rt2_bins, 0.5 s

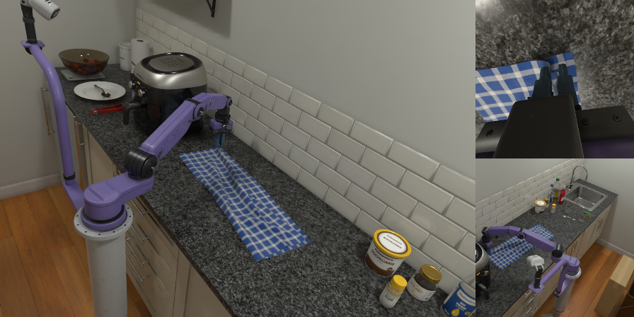R 623 256 37, -1 0 -100, 99 -15 -1, 13. Camera -245 -765 809, 60 60 -53, 77 -62 16

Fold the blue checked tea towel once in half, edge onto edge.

0 129 128 123 130 115 128 237
